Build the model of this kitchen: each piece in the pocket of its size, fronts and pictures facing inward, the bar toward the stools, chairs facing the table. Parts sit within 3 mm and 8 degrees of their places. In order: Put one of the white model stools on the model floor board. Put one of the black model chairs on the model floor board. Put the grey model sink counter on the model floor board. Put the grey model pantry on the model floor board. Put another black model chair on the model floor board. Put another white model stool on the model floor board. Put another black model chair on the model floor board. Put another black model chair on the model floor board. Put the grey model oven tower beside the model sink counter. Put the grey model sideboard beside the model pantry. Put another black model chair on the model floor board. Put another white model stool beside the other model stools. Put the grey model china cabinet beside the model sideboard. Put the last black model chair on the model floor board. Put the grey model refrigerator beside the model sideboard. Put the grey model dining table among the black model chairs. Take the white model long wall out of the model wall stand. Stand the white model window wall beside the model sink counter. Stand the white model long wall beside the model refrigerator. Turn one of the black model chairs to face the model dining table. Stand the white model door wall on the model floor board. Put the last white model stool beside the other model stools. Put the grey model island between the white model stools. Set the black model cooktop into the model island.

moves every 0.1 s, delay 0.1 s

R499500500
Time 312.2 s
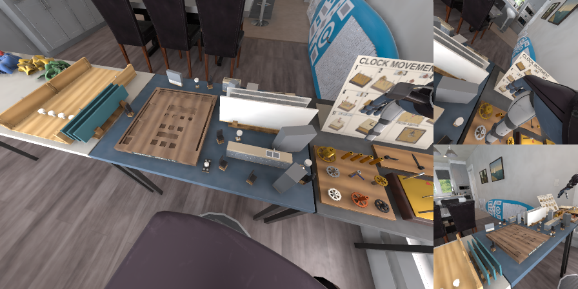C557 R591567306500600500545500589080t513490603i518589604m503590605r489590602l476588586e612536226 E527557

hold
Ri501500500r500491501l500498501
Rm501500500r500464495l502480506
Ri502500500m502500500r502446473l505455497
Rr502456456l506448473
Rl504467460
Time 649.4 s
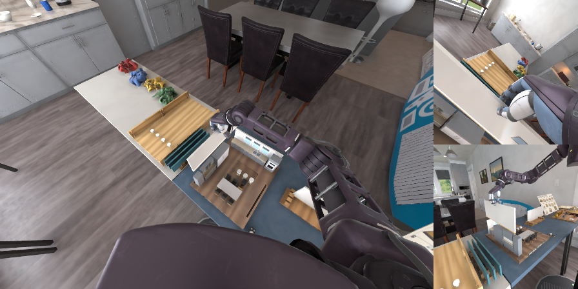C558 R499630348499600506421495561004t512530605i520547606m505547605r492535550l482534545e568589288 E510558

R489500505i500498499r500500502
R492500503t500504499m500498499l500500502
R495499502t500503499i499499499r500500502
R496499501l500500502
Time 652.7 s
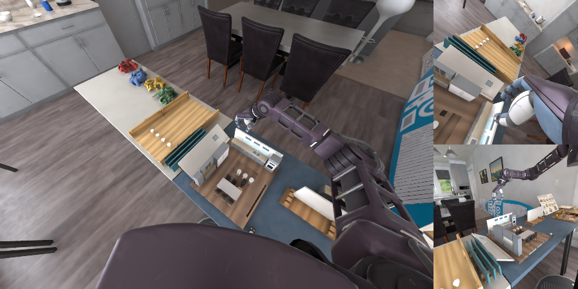C558 R532628350514599493436514575030t512518605i520560605m505561606r492534556l482532551e581582284 E510558

R557495500493508494500
R557494500493509494500
R556494500494509494500e515483495
R557495500493509494500e514478496
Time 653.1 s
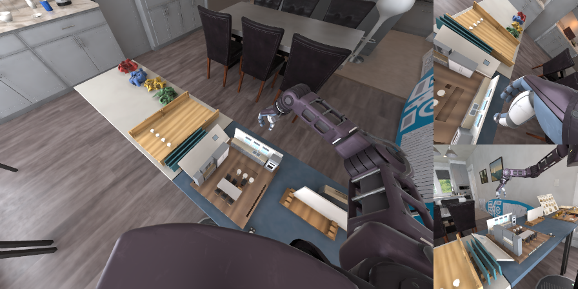C558 R558625350520596482448526581030t512518605i520560605m505561606r492534556l482532551e589577280 E510558

R556494500493508495500e510480499
R556494500493508495500e507480500
R552495499494508495500e504483502
R542495499495507496500e500487504
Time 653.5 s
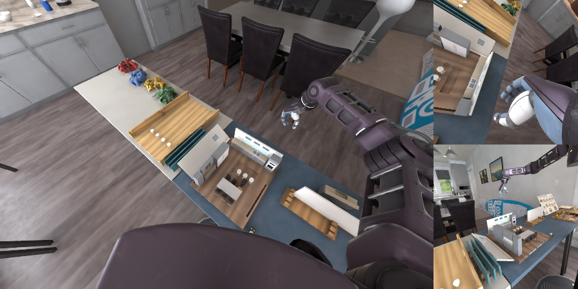C558 R582623350523592469460538583030t512518605i520560605m505561606r492534556l482532551e594568280 E510558

R530496499496505497500e498490505
R514498500e498494504
R503499500
hold
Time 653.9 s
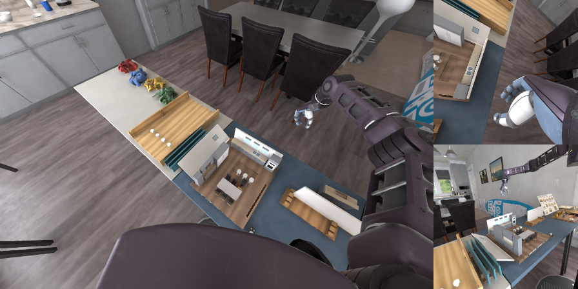C558 R593622350524590464466543584030t512518605i520560605m505561606r492534556l482532551e593564281 E510558

hold
B501501503
B503505514
B506510528
R496499501 B510515542
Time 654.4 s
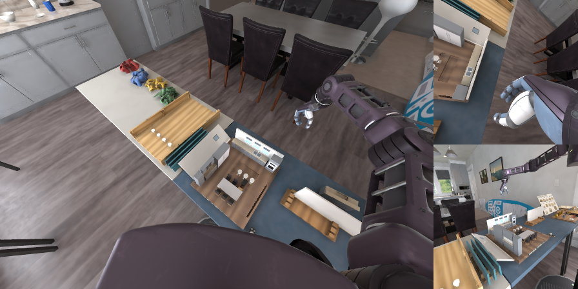C558 R593622350524590464466543584030t512518605i520560605m505561606r492534556l482532551e592564282 E510558

B512519554
B514522564
B515525570
B516526572
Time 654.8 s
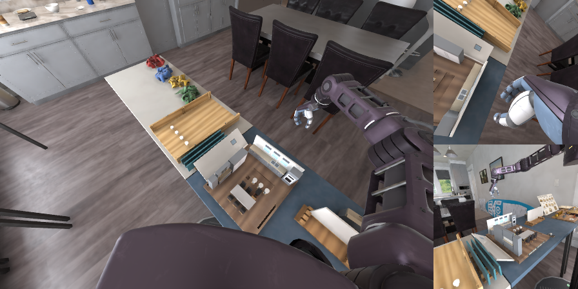C558 R593622350524590464466543584030t512518605i520560605m505561606r492534556l482532551e593564281 E510558

B515526571
B515524569
B513522562
B511518552
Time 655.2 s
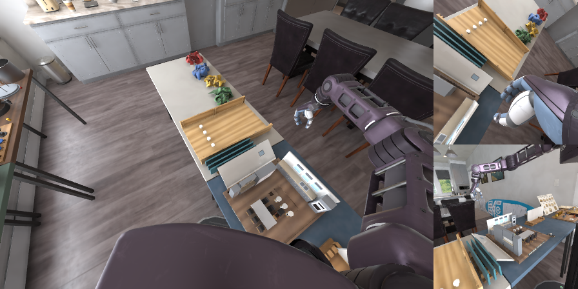C558 R593622350524590464466543584030t512518605i520560605m505561606r492534556l482532551e594564281 E510558

B509514540
B506509527
B503504512
hold
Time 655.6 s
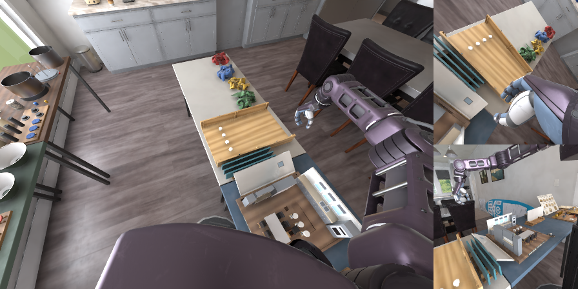C558 R594622349525590464466543584030t512518605i520560605m505561606r492534556l482532551e594564280 E510558

hold
hold
hold
hold
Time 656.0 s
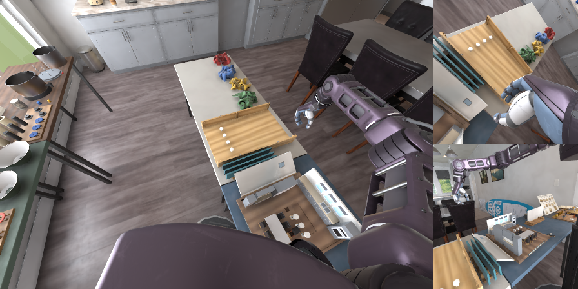C558 R593622350524590464466543584030t512518605i520560605m505561606r492534556l482532551e593564282 E510558

hold
hold
hold
R499500499
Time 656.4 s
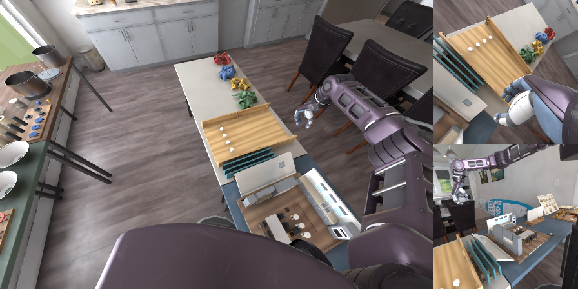C558 R593622350524590464466543584030t512518605i520560605m505561606r492534556l482532551e594564281 E510558

R498504499e500505500
R498509499e500510500
R499514499e500515500
R499519499e500519500
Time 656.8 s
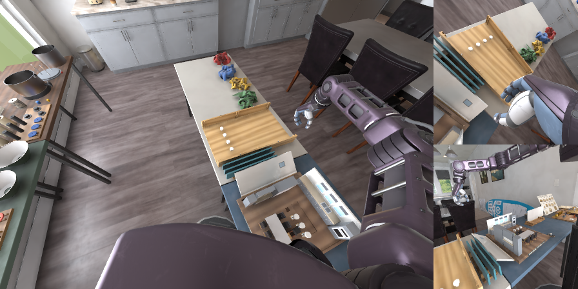C558 R593623350524590464466543584030t512518605i520560605m505561606r492534556l482532551e593564281 E510558

R498523499e499522500
R498521499e499521500
R499517500e500517500
R499519499e500519500
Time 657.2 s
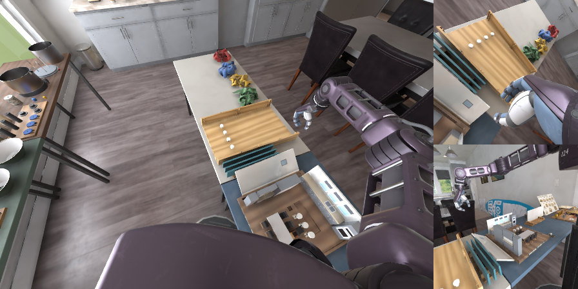C558 R593624350524590464466543584030t512518605i520560605m505561606r492534556l482532551e593565281 E510558

R499517499e500519500
R499516499e500518500
R498516499e500518500
R498516499e500517500
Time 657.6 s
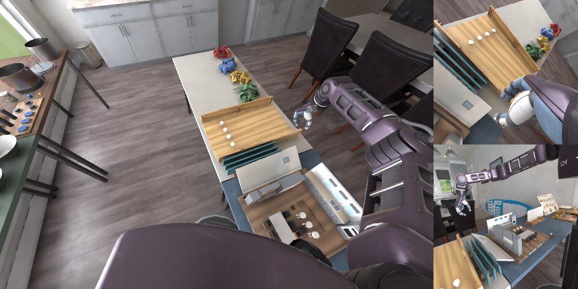C558 R593624350524590464466543584030t512518605i520560605m505561606r492534556l482532551e593565281 E510558

R499516499e500516500
R499516499e500516500
R499515499e501516500
R498517499e501519500
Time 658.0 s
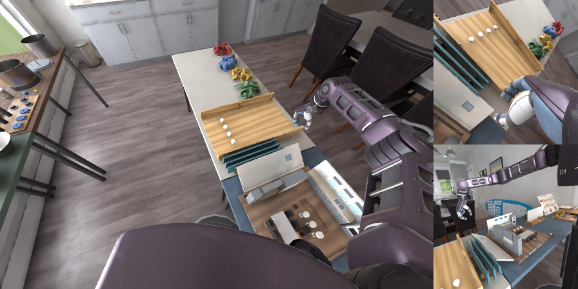C558 R593625350524590464466543584030t512518605i520560605m505561606r492534556l482532551e593565281 E510558

R499519499e500521500
R499519499e500520500
R499519500e500520500
R499520500e500521500
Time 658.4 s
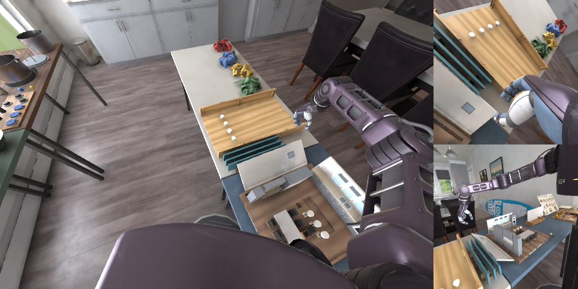C558 R593624350524590464466543584030t512518605i520560605m505561606r492534556l482532551e593565281 E510558

R499520499e500522500
R499519499e500521500
R499520499e500521500
R498520499e500521500
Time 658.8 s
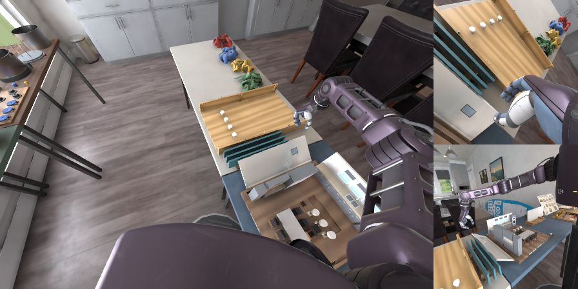C558 R593624350524590464466543584030t512518605i520560605m505561606r492534556l482532551e593565281 E510558

R498518499e501519500
R499513499e502517499
R499507499e501513501
R499503499e500505500
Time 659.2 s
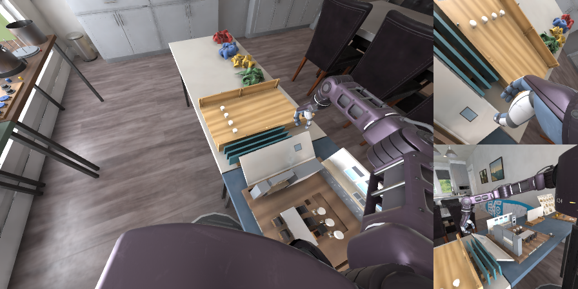C558 R593623350524590464466543584030t512518605i520560605m505561606r492534556l482532551e593564281 E510558

hold
hold
hold
hold
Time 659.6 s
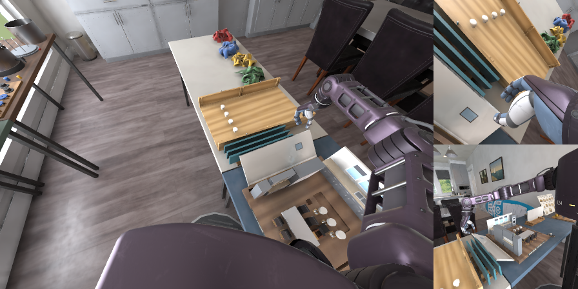C558 R593622350524590464466543584030t512518605i520560605m505561606r492534556l482532551e594564281 E510558

R499502499
R498503499
hold
hold
R499500499
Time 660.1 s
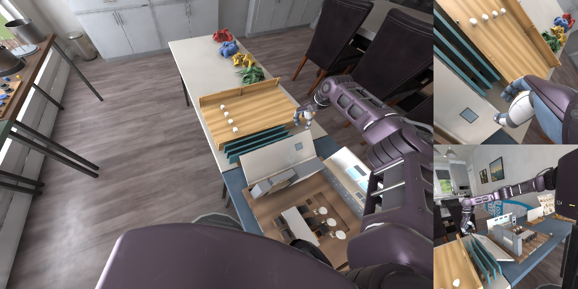C558 R593623350524590464466543584030t512518605i520560605m505561606r492534556l482532551e593565281 E510558

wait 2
R499501500
R500503500
R500506499
R500510499
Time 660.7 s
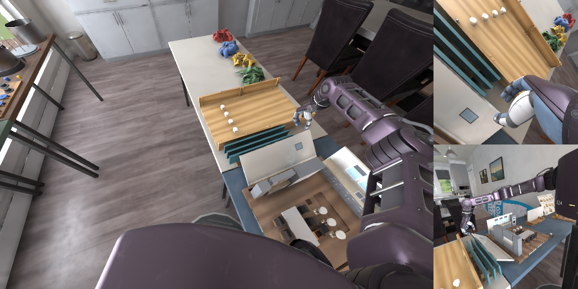C558 R593624350524590464466543584030t512518605i520560605m505561606r492534556l482532551e593565282 E510558

R500513500
R500515500
R500516498
R501515497
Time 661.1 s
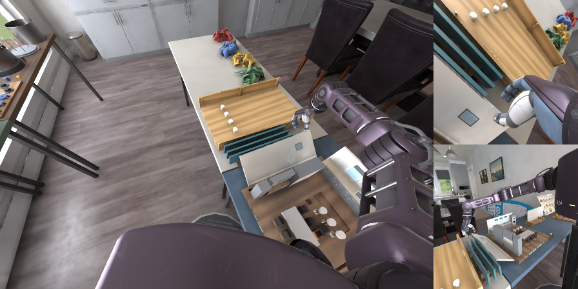C558 R594630350524590464466543584030t512518605i520560605m505561606r492534556l482532551e592568282 E510558

R501514494
R502511491
R503509490
R503507490
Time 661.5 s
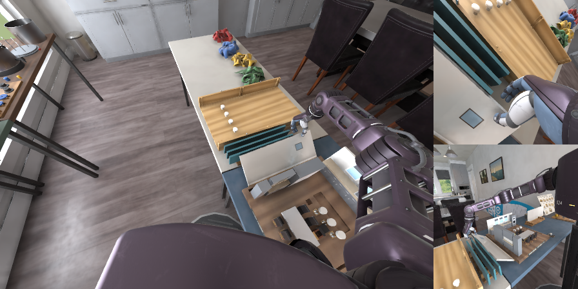C558 R595636348524590464466543584030t512518605i520560605m505561606r492534556l482532551e592571281 E510558

R502504493
R501502495
R500501497
hold
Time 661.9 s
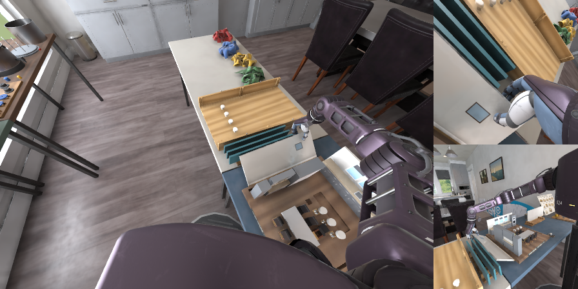C558 R596638345524590464466543584030t512518605i520560605m505561606r492534556l482532551e594572278 E510558

hold
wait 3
R498498500
hold
hold
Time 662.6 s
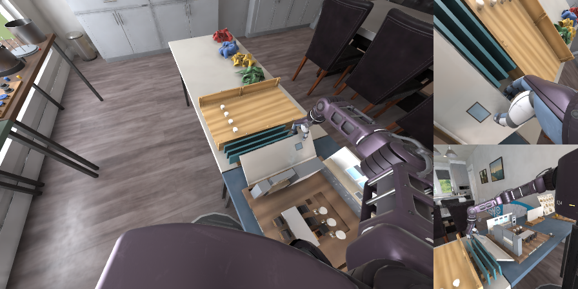C558 R596638345524590464466543584030t512518605i520560605m505561606r492534556l482532551e594572278 E510558

hold
Rt500506500i500495500m500494500
hold
Rt500506500i500495500m500494500
Rt500505500i500495500m500494500
Rt500504500i500495500m500494500
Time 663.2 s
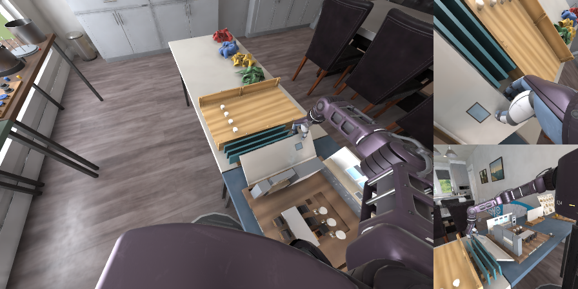C558 R596638345524590464466543584019t513523605i520556605m505555606r492534556l482532551e594572278 E510558

Rt500505500i500495500m500494500
Rt500500499i500495500m500495500
Rt500506498i500498499m500498498l501500499
Rt501508498i500498499m500498498r500500498
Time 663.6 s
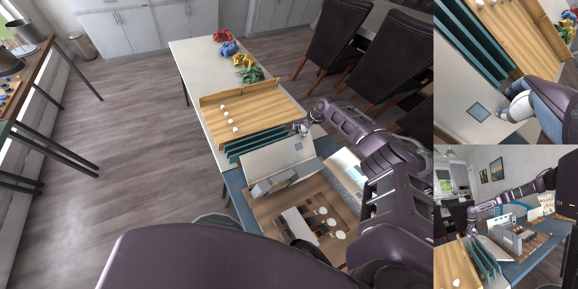C558 R596638345524590464466543584011t513526605i520550605m505548606r492534556l482532551e594572278 E510558

Rt501510498i500498499m500497498l501501498
Rt501510497i500498499r500500498
Rt501510497i499497499m500495498r500500498l500500498
Rt501511497i499496499m499494498l500500498
Rt501512496m499494497r500501498
Rt501513496i499496499m499493497
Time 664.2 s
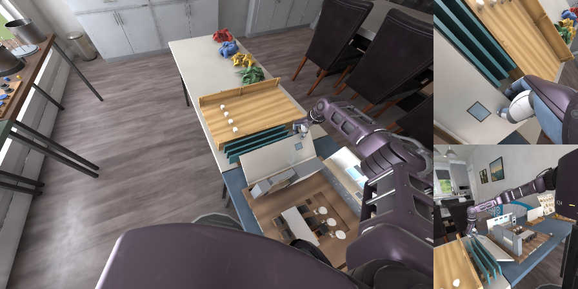C558 R596638345524590464466543584006t513529604i519547605m505547605r492534553l482533547e594572278 E510558

R499499499t501515495i499495498
R499498499501500501500t502516494i499494498m500492496
R500497498502500501500t502517494m500491496r500500499
R500496497502500501500t502518493i499493497l500501499
R501494495503500501500t502519493i499492497m499490495
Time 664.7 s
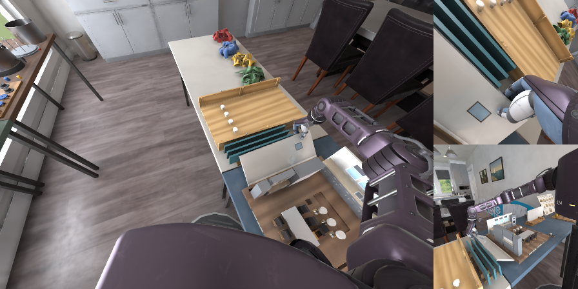C558 R596638345524591465466542584005t512529604i519547605m505547605r492534552l482533547e595572277 E510558

R502492494504500501500
R503490492505500502500t502521491i499491496m499488494r499501499l500500499
R503489490506500503500t503521491i498490496r499501498
R503489489506500503500t503523490i498489496m499487493l500500499
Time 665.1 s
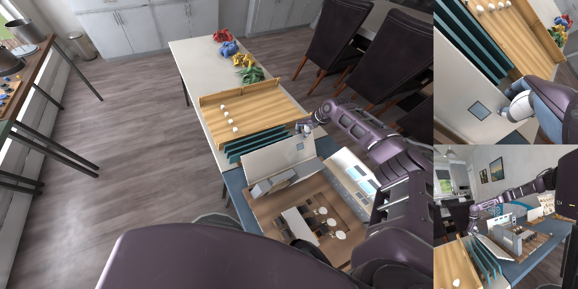C558 R597635343522593470465537586004t512530604i520547605m505547605r492535551l482534546e599571272 E510558

R503490489506500502500
R503490489506500502500t503525489m500487493r500500499l500501499
R502489489507499503500i498490495r500501498l500501498
R502489488507499503500t503523490i498491496m501488494
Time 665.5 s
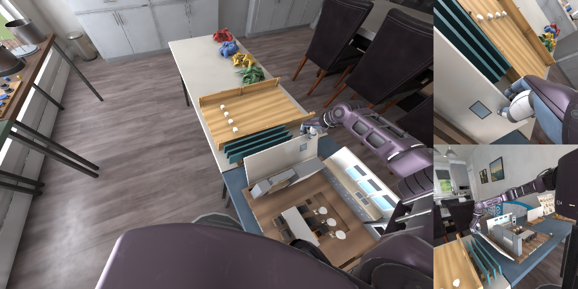C558 R598631339519596478464527589003t512530604i519546605m503546605r491535549l482534545e605569263 E510558

R501489488507498502500t502519492i499493497m497491496
R501489489508498502500t501516494i499495498m497493497
R502490489508498503500t501514495i499496498m497494497
R503492488508498503500t501512496i499496499
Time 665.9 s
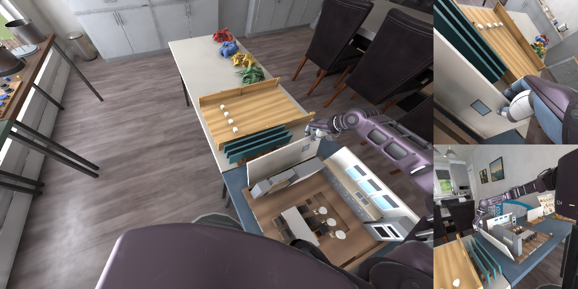C558 R599627335516598490460516590003t513530604i520546604m507546605r491536547l482535543e610567254 E510558

R503494488508497503500i500496499m499494497
R503496488507497504500t501514495i500495498m500493497
R503497489506498504500t502515495i499495498
R503498491505499503500
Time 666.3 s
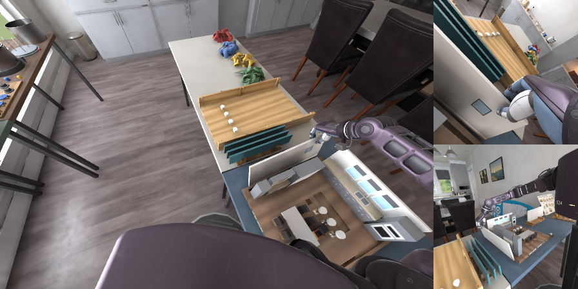C558 R601624330511599501456504590004t513530604i520546605m505546605r491536547l482535543e613565245 E510558

R502499493504499502500
R501499495503499501500
Rt501513495m499494497
R500499499
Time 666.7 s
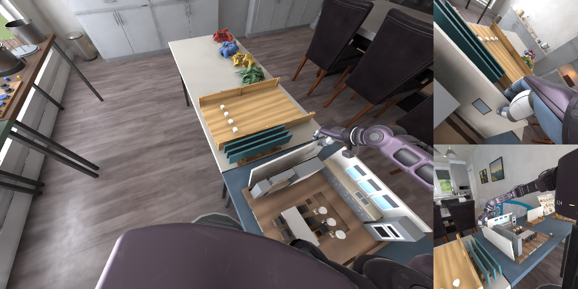C558 R602624327508599508455497589004t513530605i519547605m506546605r491536547l482535543e614564240 E510558

Rt500512495i499496498m499495497
R499499499t500513495
Rt501516494i499494498m500493497
Rt502522491i499491497m500490496
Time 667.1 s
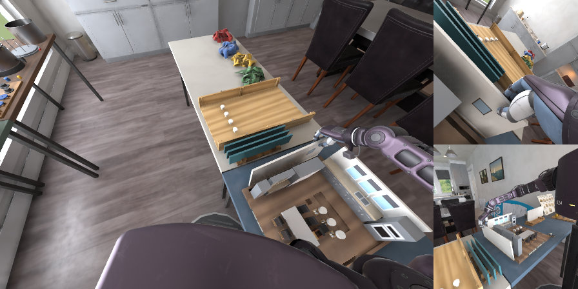C558 R602624327508599508455496589004t512530604i519547604m505546604r491536547l482535543e614564240 E510558

R499499500501499501500t503526487i498488495m499488494
R499499500502499501500t503526488
R499500499503499502500t502523490i498490496m500489494
R500500499504498503500t503522491m503490495
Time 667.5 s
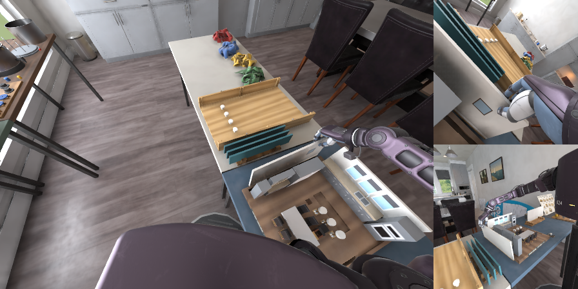C558 R602624327506599510454494589002t512530604i518546604m501545605r491536547l482535543e614564239 E510558

R500500499505497503500t503521491i499491496m503491495
R500499500505497503500t501518493i500493497m500492496
R501499500505498503500t500514495i500494498m500494497
R500499500504499502500t500512496i500496499m499495498
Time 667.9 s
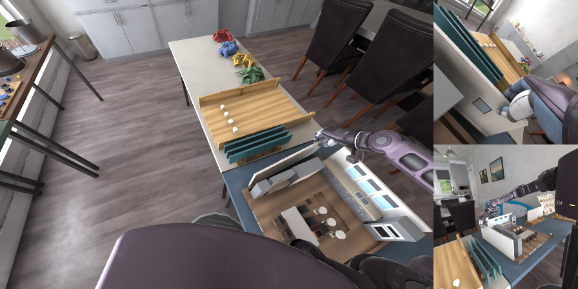C558 R603624327501599517451486586003t513530604i519546605m506546605r491536547l482535543e614564238 E510558

R500500499t499511496i499497499m499496498
R499501499501500501500t499509497
R499502500t499508498
R498502500t499509497
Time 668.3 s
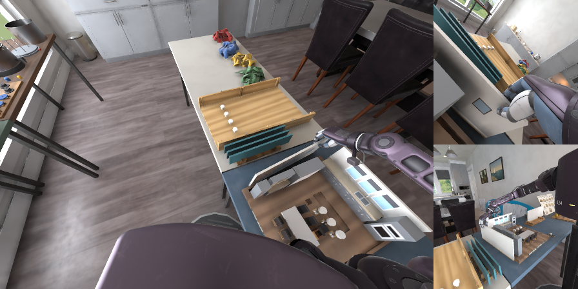C558 R603625327499598520451482585004t513530604i520547605m505546605r491536547l482535543e614565237 E510558

Rt500511496i499496498m500495498
hold
hold
Rt500515495i499494498m499493497
